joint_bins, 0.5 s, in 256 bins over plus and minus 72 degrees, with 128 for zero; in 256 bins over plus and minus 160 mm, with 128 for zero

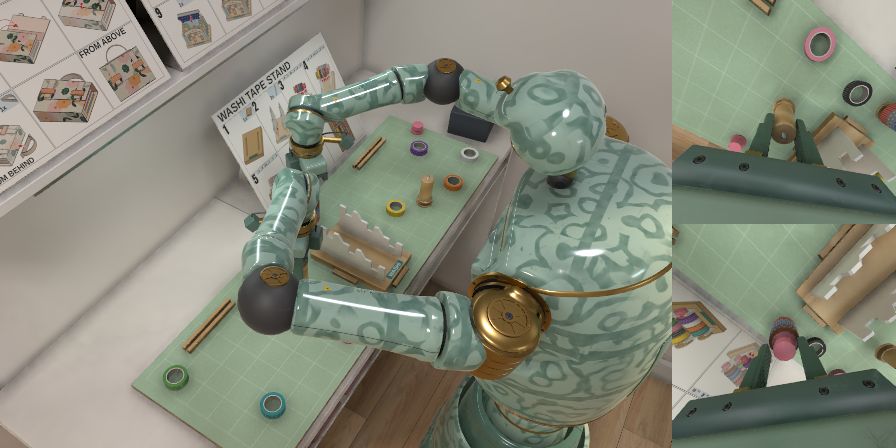R joints 107 7 -102 61 -110 99 -33, 601 -43 113, 0 0 -100, -82 57 0, 38. L joints 113 33 -109 103 -110 91 -119, 499 141 103, -1 0 -100, 35 -94 -1, 28. Torso joints 251. Base. Camera 36 753 1048, 36 -58 -73, -85 -53 0

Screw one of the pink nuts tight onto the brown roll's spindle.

132 126 121 127 137 124 22 88 128 128 128 128 128 128 128 0 128 128 128 128
